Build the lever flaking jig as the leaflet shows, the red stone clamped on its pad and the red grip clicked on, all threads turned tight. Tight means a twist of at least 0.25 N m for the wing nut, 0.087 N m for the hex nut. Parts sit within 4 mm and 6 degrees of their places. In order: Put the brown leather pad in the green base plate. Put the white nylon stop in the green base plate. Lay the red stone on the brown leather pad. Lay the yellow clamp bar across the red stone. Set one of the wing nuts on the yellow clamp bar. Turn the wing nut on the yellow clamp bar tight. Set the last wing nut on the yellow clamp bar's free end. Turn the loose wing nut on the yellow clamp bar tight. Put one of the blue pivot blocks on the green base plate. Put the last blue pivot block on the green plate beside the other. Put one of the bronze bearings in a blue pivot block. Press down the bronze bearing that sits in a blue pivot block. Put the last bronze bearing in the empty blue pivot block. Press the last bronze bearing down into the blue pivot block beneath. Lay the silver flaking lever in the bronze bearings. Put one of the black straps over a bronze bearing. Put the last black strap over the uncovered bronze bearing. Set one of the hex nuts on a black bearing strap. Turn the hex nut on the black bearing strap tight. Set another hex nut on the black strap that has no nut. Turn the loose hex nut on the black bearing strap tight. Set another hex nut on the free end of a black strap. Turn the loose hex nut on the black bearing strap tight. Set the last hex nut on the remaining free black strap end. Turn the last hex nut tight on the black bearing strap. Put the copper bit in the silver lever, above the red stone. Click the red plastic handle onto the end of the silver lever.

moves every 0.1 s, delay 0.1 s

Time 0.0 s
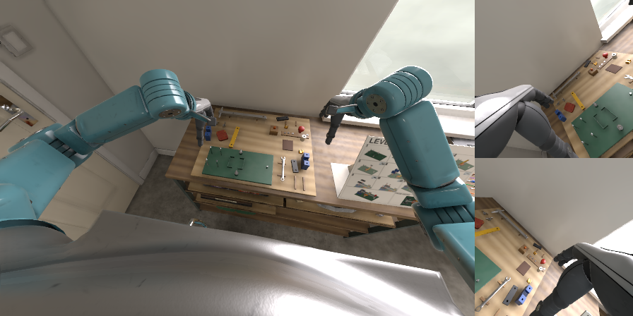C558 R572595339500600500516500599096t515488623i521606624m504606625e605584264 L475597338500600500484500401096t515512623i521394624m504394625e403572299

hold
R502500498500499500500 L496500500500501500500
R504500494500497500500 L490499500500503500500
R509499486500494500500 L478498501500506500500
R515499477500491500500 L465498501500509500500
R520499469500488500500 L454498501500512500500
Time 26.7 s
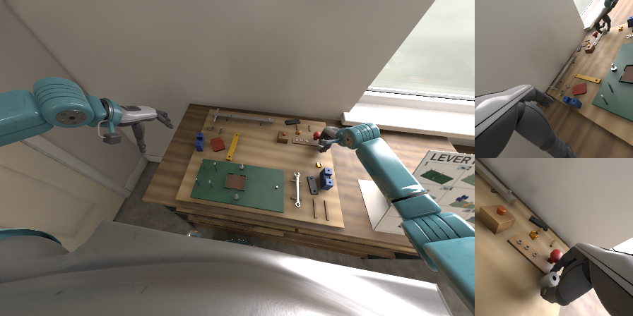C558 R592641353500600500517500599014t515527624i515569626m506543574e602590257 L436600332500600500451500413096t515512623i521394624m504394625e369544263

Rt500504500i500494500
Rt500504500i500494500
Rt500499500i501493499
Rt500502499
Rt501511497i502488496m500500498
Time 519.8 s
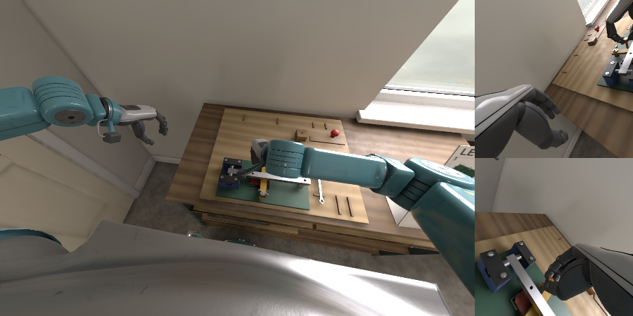C558 R516617316500600500489500599004t515536624i523554625m506557625e592576280 L436599332500600500451500413033t515477624i523430626m507429626e369539264

hold
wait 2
Ri499494498m500492496
hold
hold
R499501500
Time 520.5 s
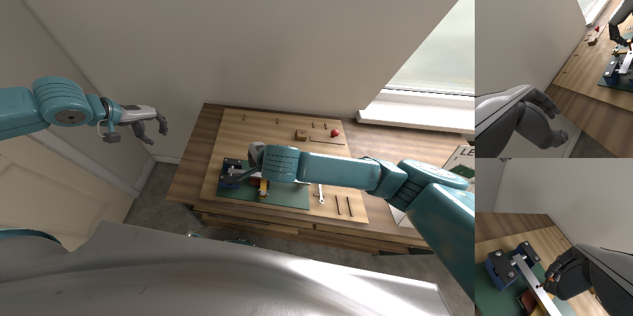C558 R515618315500600500489500599004t515536624i524554625m506557625e591577280 L436599332500600500451500413033t515477624i523430626m507429626e369539264

R498504500
R498506500500500499500
R499506500
R499505500
R499506500
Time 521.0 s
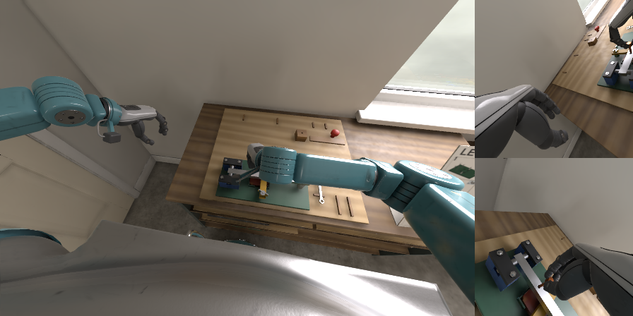C558 R514620315500600500489500599004t515536624i524554625m506557625e590578280 L436599332500600500451500413033t515477624i523430626m507429626e369539264

R500506500
R500506500
R500506500
R500506500
R500506500
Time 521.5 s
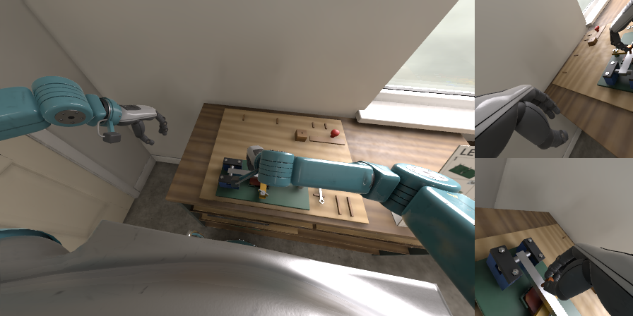C558 R514623315500600500489500599004t515536624i524554625m506557625e589579279 L436599332500600500451500413033t515477624i523430626m507429626e369539264

R500506500
R500506500
R500506500
R500505500
R500505500
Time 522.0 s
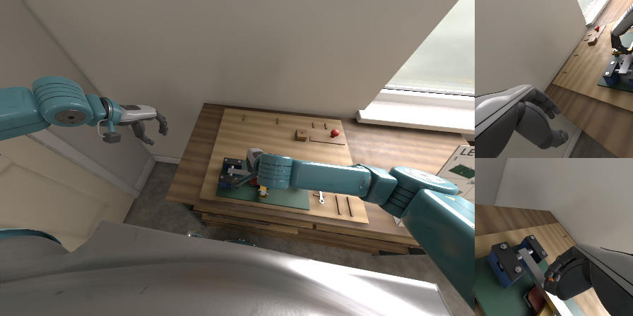C558 R514626315501600500489500599004t515536624i524554625m506557625e589580278 L436599332500600500451500413033t515477624i523430626m507429626e369539264

R500505500e501499500
R500504500
hold
R500500500
hold
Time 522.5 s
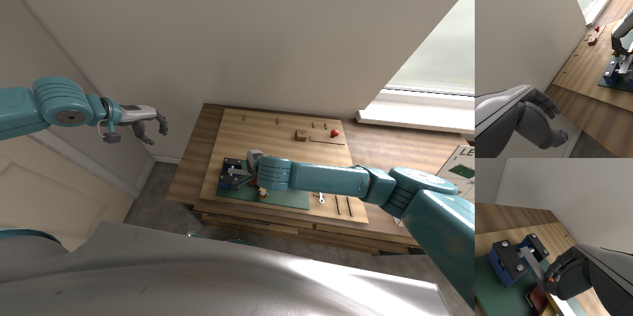C557 R514628315500600500489500599004t515536624i524554625m506557625e590580278 L436599332500600500451500413033t515477624i523430626m507429626e369539264

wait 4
Rt500512496i499495498m500492496
Rt500506498i500498499m500496498
Rt500499500i500501500m500501500
hold
Rt500499500i499502500m500502500
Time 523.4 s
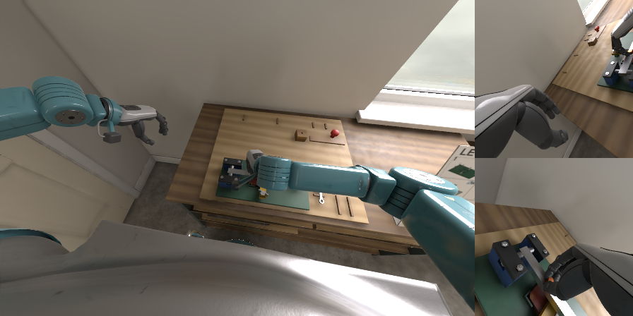C558 R514628315500600500489500599006t515535624i524554625m506557625e590580278 L436599332500600500451500413033t515477624i523430626m507429626e369539264

Rt500498500i500502500m500502500
Rt500496500i500504500m500504500
Rt500494500i500509500m500506500
Rt501496500
Ri500505500
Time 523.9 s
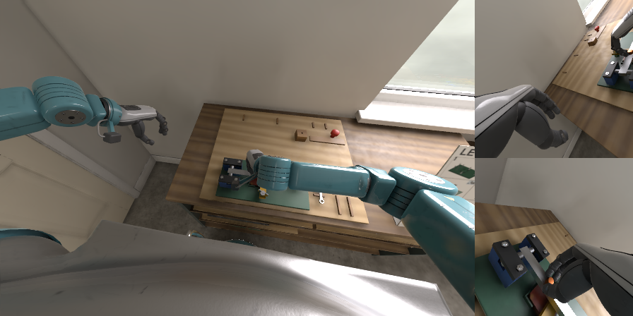C558 R514628315500600500489500599015t514531624i524560625m506562625e590581278 L436599332500600500451500413033t515477624i523430626m507429626e369539264

hold
hold
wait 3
R500497501
R500492500
R500483500
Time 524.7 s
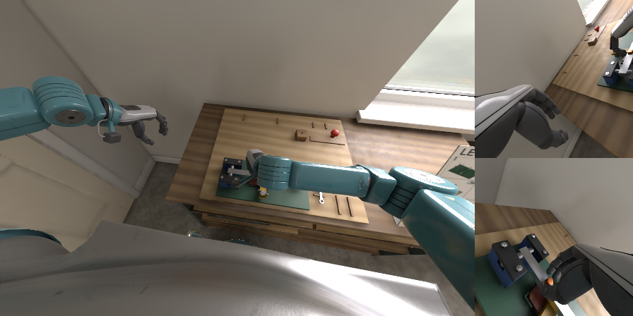C558 R514627315500600500489500599021t515529624i524565625m506565625e590580278 L436599332500600500451500413033t515477624i523430626m507429626e369539264

R500477500
R500477500
R500482500
R500490500
hold
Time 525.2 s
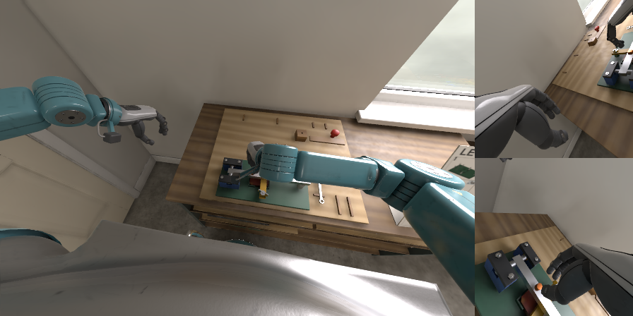C558 R514617315500600500489500599021t515529624i524565625m506565625e590577281 L436599332500600500451500413033t515477624i523430626m507429626e369539264

hold
R505500503t500498500i500502500m501501500
R512500507t500493500i500507500m501507500
R525500514501502500500t500487500i500513500m500513500
R535501520501503500500e527489490
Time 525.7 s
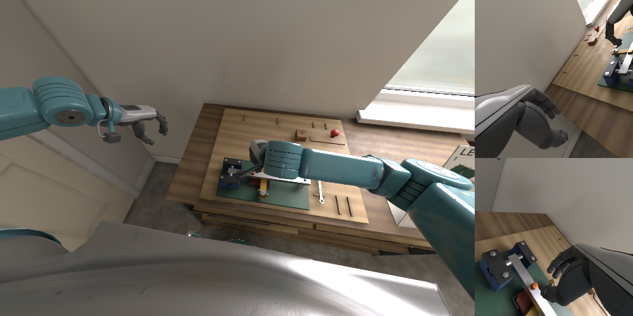C558 R519617318501600500490500599034t515522624i524571625m507572625e594576279 L436599332500600500451500413033t515477624i523430626m507429626e369539264

R543502524500503500500e531486488
R547501525500503500500e531486485
R549501526500504500500e529488484
R549501527500504500500e525488485
R549502527500504500500e521488486
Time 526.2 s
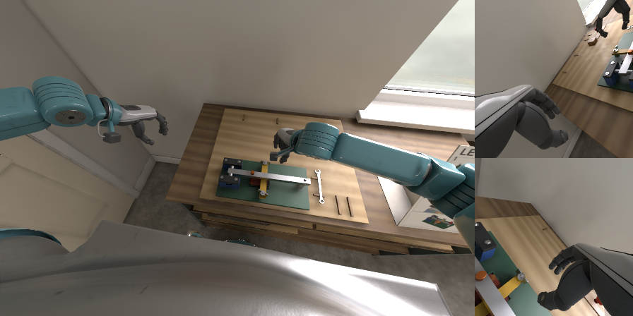C558 R544617332501600500496500600047t515516624i524578625m506578625e609569272 L436599332500600500451500413033t515477624i523430626m507429626e369539264

R548501527500504500500
R548501526500503500500
R549501527500503500500
R549502527501504500500
R548502527501504500500
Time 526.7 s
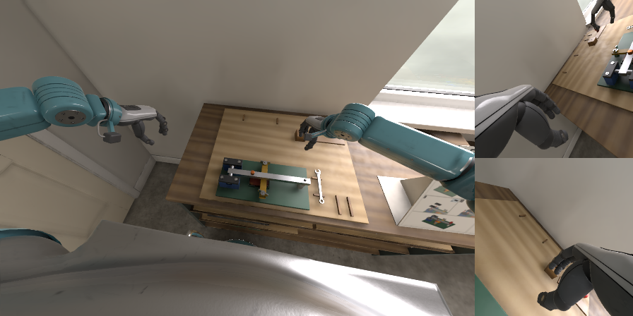C558 R569618346500600500503500600048t515516624i524578625m506578625e617564266 L436599332500600500451500413033t515477624i523430626m507429626e369539264

R548501526500504500500
R549501527500504500500
R549501527500504499500e499492505
R548501527501504499500e496493509
R548501527501503500500e493495511
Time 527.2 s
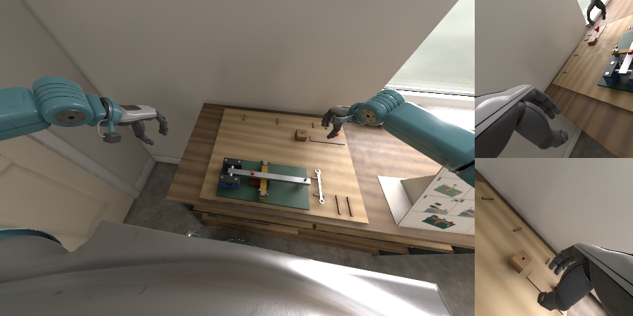C558 R595619360501600500510500600048t515516624i524578625m506578625e617560268 L436599332500600500451500413033t515477624i523430626m507429626e369539264

R547503526500503500500
R542507523500503500500
R534511519501503499500
R522514511501502499500
R510514505
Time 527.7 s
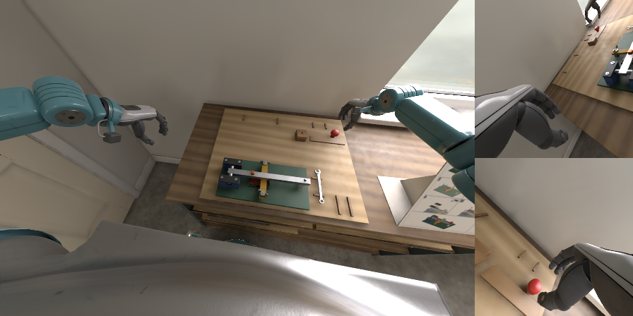C558 R614623371500600500514500599048t515516624i524578625m506578625e609561276 L436599332500600500451500413033t515477624i523430626m507429626e369539264

R503510501
hold
hold
hold
hold
hold
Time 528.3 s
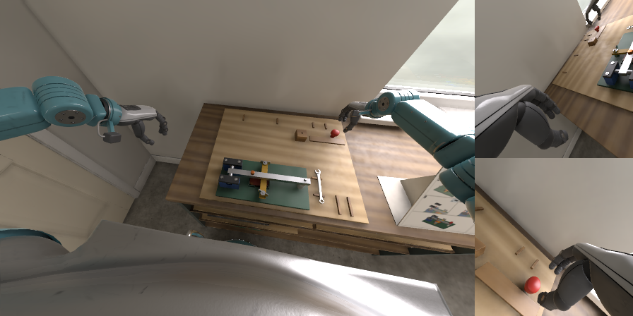C558 R615625371500600501514499599048t515516624i524578625m506578625e607562277 L436599332500600500451500413033t515477624i523430626m507429626e369539264

hold
R498504500
R495509500
R494515500499501500500
R494518500
R496519500
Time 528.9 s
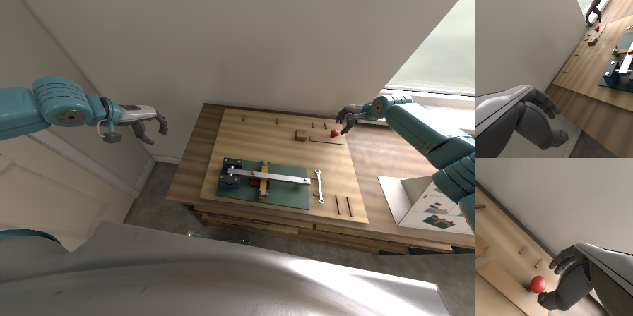C558 R613630371500600500515500599048t515516624i524578625m506578625e606564277 L436599332500600500451500413033t515477624i523430626m507429626e369539264

R498518499
R499515499
R500512500
R500507501
hold
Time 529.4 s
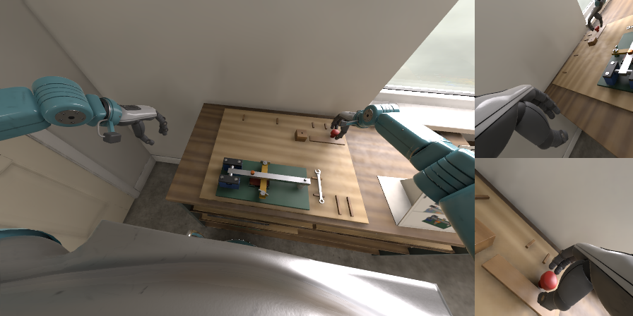C558 R612638371501600500515500599048t515516624i524578625m506578625e601568279 L436599332500600500451500413033t515477624i523430626m507429626e369539264

R500500500
Rt500503500i500497500m500497500
Rt500505500i500495500m500495500
Rt500505500m500495500
Rt500504500i500496500m500495500
Rt500504500i500496500m500495500
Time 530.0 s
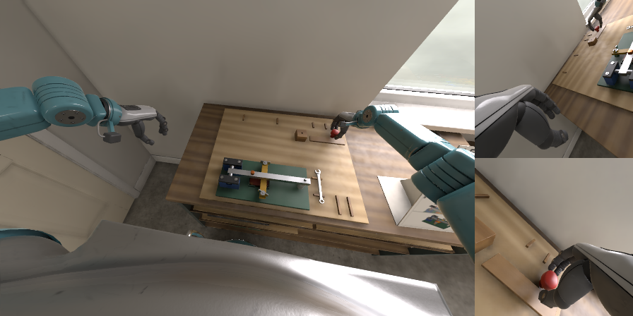C558 R612638371501600500515500599038t515520624i524573625m506573625e601568279 L436599332500600500451500413033t515477624i523430626m507429626e369539264

Ri500496500m500495500
Rt500503500i500496500m500495500
Rt500504500i500496500m500495500
Ri500496500m500495500
Rt500499500i500495500m501500500
